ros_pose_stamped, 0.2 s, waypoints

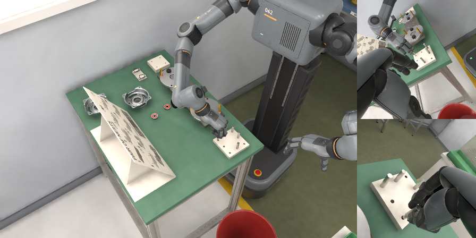R 488 31 64, -2 7 -100, -30 95 7, 1, tips 17 37 123, 24 57 125, 6 53 125, -13 40 65. L 449 380 242, 0 0 -100, 0 100 0, 96, tips 17 13 122, 29 -106 123, 6 -107 125, -18 -107 121. Base. Camera 1109 502 1124, -41 -47 -78, -74 68 -3
right_pose: {position: {x: 0.4876, y: 0.0315, z: 0.0638}, orientation: {x: 0.151, y: -0.988, z: -0.037, w: 0.003}}
right_gripper: {position: 0.0014}
right_thumb: {thumb_x: 0.0169, thumb_y: 0.0371, thumb_z: 0.1233}
right_index: {index_x: 0.0244, index_y: 0.0570, index_z: 0.1249}
right_middle: {middle_x: 0.0056, middle_y: 0.0528, middle_z: 0.1246}
right_ring: {ring_x: -0.0131, ring_y: 0.0403, ring_z: 0.0652}
left_pose: {position: {x: 0.4492, y: 0.3804, z: 0.2416}, orientation: {x: 0.002, y: -1.000, z: 0.001, w: 0.000}}
left_gripper: {position: 0.0960}
left_thumb: {thumb_x: 0.0169, thumb_y: 0.0127, thumb_z: 0.1220}
left_index: {index_x: 0.0291, index_y: -0.1060, index_z: 0.1235}
left_middle: {middle_x: 0.0056, middle_y: -0.1069, middle_z: 0.1246}
left_ring: {ring_x: -0.0180, ring_y: -0.1070, ring_z: 0.1210}
base: {forward: 0.0000, left: 0.0000, turn_left: 0.000}

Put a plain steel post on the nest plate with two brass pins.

right_pose: {position: {x: 0.4835, y: -0.0016, z: 0.0976}, orientation: {x: 0.151, y: -0.988, z: -0.037, w: 0.003}}
right_gripper: {position: 0.0004}
right_thumb: {thumb_x: 0.0179, thumb_y: 0.0441, thumb_z: 0.1213}
right_index: {index_x: 0.0244, index_y: 0.0529, index_z: 0.1232}
right_middle: {middle_x: 0.0056, middle_y: 0.0499, middle_z: 0.1222}
right_ring: {ring_x: -0.0131, ring_y: 0.0403, ring_z: 0.0622}
left_pose: {position: {x: 0.4489, y: 0.3802, z: 0.2419}, orientation: {x: 0.002, y: -1.000, z: 0.000, w: 0.000}}
